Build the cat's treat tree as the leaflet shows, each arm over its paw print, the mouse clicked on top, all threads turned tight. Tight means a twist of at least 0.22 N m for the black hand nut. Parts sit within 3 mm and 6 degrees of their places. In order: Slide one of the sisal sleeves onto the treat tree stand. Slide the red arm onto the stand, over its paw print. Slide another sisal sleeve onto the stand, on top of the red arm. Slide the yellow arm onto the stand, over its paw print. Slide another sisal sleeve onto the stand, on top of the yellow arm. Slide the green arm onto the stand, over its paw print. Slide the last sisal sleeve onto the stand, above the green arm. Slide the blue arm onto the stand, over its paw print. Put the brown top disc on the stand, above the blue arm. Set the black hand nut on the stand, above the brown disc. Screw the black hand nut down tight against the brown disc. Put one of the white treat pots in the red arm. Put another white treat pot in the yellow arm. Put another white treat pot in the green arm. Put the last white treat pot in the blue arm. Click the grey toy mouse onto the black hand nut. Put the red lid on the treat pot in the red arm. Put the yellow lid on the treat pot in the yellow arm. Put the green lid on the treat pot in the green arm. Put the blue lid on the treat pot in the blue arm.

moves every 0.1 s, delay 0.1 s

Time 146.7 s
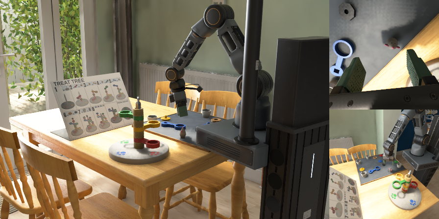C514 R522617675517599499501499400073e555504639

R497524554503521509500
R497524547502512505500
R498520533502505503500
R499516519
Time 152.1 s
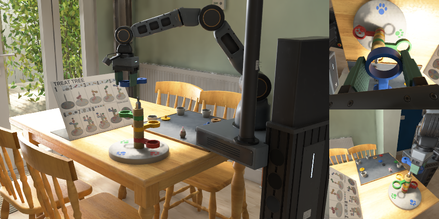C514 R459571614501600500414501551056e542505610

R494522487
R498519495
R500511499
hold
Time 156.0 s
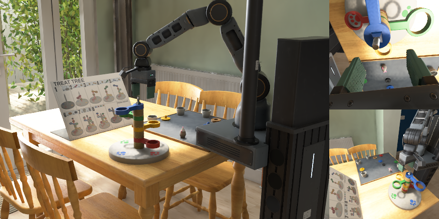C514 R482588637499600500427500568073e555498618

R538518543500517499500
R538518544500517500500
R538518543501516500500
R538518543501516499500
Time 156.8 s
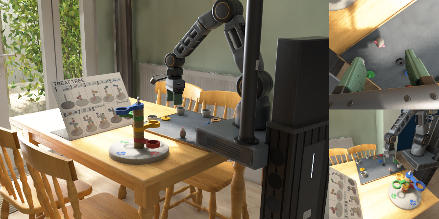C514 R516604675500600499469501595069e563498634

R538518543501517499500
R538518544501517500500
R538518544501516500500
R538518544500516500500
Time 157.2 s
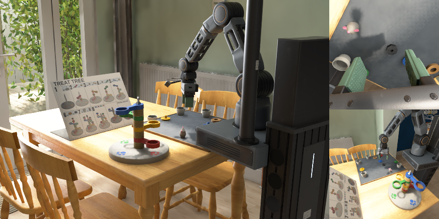C514 R533612694499600499494500600069e566502645

R538518544500516500500
R538518544501515499500
R538518544501513499500
R538518544501510500500
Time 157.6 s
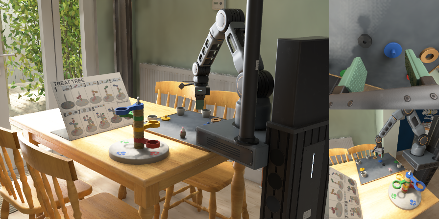C514 R549619713500600499518501598069e571510659

R538519544501508500500
R536519541500506499500
R531519536500503499500
R521517526501501500500
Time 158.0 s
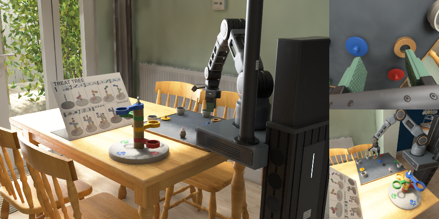C514 R566628731500600499529501596069e578522671

R512514516
R505507507
hold
hold
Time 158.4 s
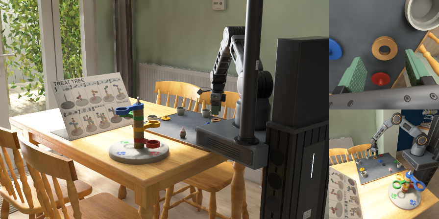C514 R571632737499600500529501596069e580526674

hold
R500507500
R500514500
R500520500
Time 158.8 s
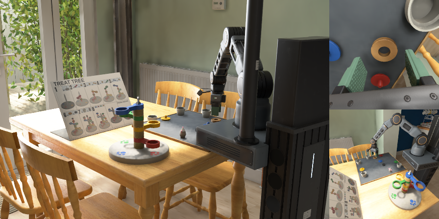C514 R571634737500600500529500596069e580526675

R500522500
R500519500
R500513500
R500507500
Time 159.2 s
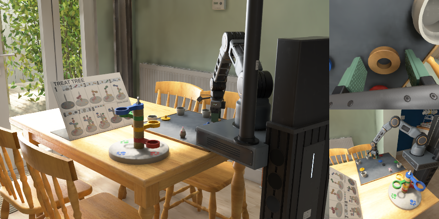C514 R571643737500600500529500596069e579533678

hold
hold
R500500500500500500473
hold
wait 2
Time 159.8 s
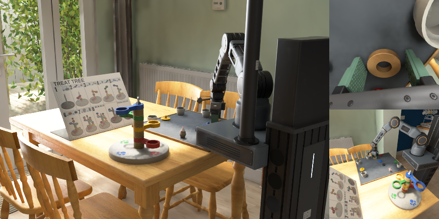C514 R570644737500600500529500596063e579533678

hold
hold
hold
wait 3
R499491499
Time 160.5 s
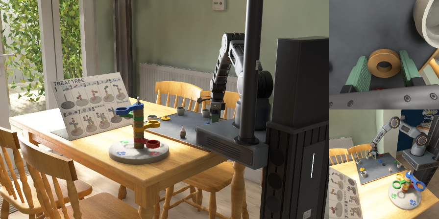C514 R570644737500600500529500596051e579533678

R496480495
R487473485500499500500
R477470474500498500500
R469470465500495500500
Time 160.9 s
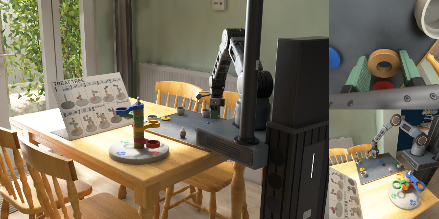C514 R567635732500600500528500596051e577523672

R465473460499492500500
R463476459499489500500
R463478458499486500500
R462478456499483500500
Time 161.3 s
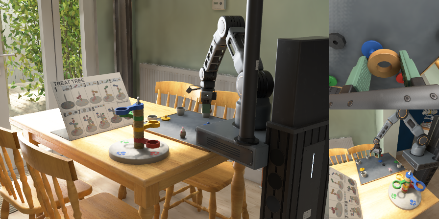C514 R553624717500600500517500598051e572513662

R462478457499482500500
R463479458499482500500
R463479457499482500500
R462478457499482500500
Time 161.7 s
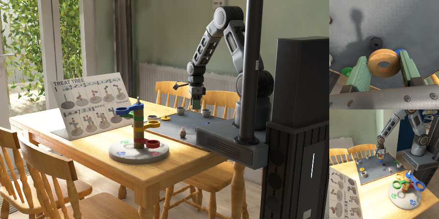C514 R535614696500600500487500599051e565502644

R462478457500482501500
R463479457499482501500
R463479457499482500500
R461478457499481500500
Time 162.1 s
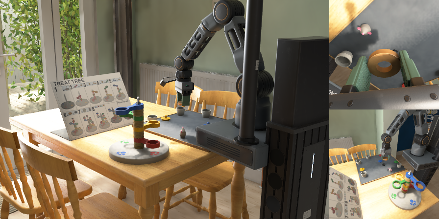C514 R521605679500600500464500593051e564498634

R461478457499481500500
R462478457499482500500
R463479458499482501500
R462478458499483501500
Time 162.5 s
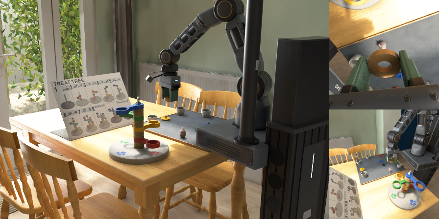C514 R502594658501600500437500577051e562495623

R462478457499485500500
R462479457500487500500
R462479458500490500500
R464481460499493500500
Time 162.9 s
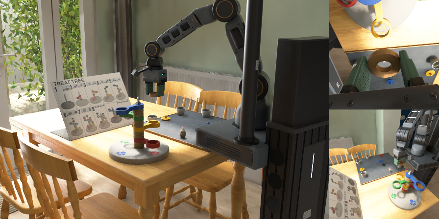C514 R486585639501600500421500562051e557497617

R467485463499496500500
R476493473
R485500483
R493502493
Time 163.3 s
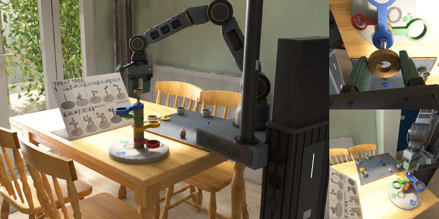C514 R473580625501600500418501558051e551499614

R498500498
hold
hold
R500506500
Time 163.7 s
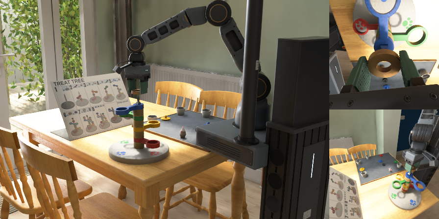C514 R472580624501600500418501558051e551499614

R500512500500500501500
R500514500
R500514501
R500515501
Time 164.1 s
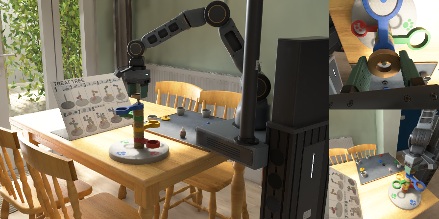C514 R472586624500600500418500558051e549500614

R500515500
R501512500
R501509500500500500517
hold
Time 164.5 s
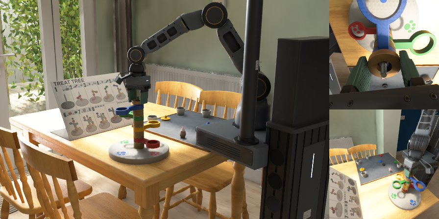C514 R473591624500600500418500558051e547502614

R500501500
hold
R500500500
hold
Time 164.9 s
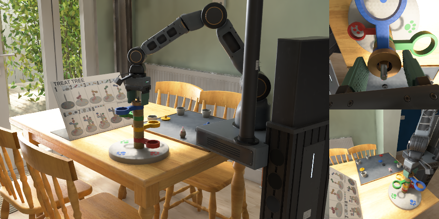C514 R473592624500600500418500558068e547502614

hold
hold
R501491501
R503483503
R512486512
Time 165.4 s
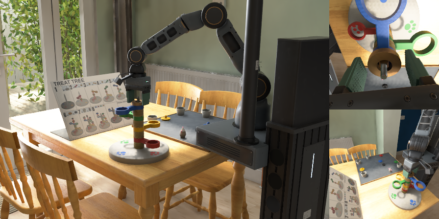C514 R473589624500600500418500558068e549501614

R523497522500501500500
R532509532500503500500
R539518539500505500484
R541524541500508499500
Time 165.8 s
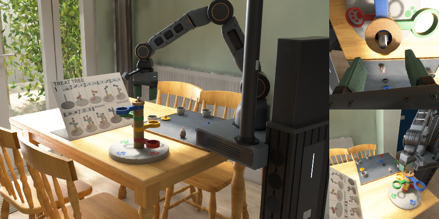C514 R484590635500600499420500560068e556497618

R541527541500510499500
R541528540501510500500
R542528540501510500500
R541527541500510500500
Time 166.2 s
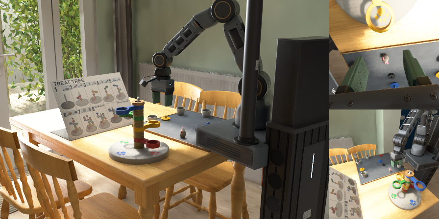C514 R503602653500600499430500571053e560497625

R541527541500511499500
R541528541501511499500
R540528541501510500500
R541528541501510500500
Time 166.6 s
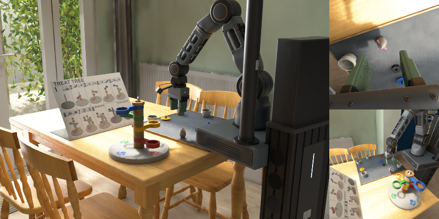C514 R521614671500600499443501582052e561500636

R541528540501509499500
R539528538501506499500
R535527535501504500500
R525523525
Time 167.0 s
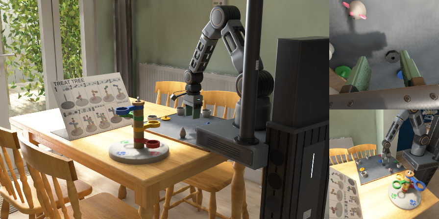C514 R536625686500600499452501587052e563505647

R513517515
R505510507
hold
hold
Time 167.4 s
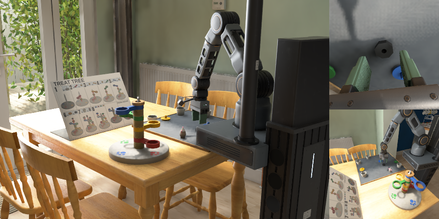C514 R544633694499600500453500588052e564510656

hold
R500512500
R500523500
R500525500
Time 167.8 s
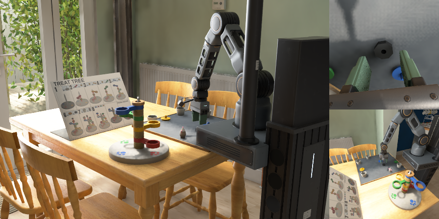C514 R544635694500600500453500588052e564511657

R500521500500501500500
R500513500
R500504500500500500500
hold
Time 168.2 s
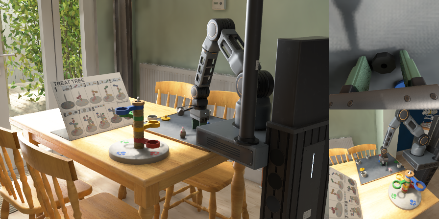C514 R544644694500600499454500589052e561517662

R501499500500500500473
R500500500
hold
hold
hold
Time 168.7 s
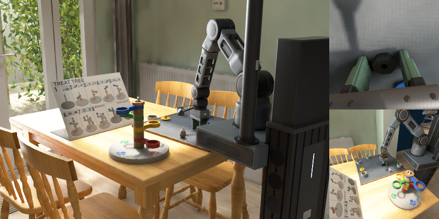C514 R544644694500600499454500589043e561517662

hold
hold
hold
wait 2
R499490499
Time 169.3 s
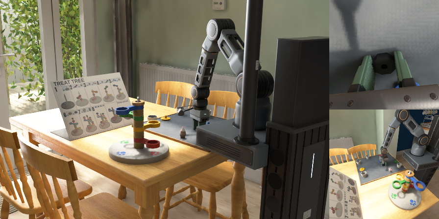C514 R544644694500600499454500589035e561517662

R496479496500498500500
R488470488500491500500
R480466480500482500500
R476467476500470500500
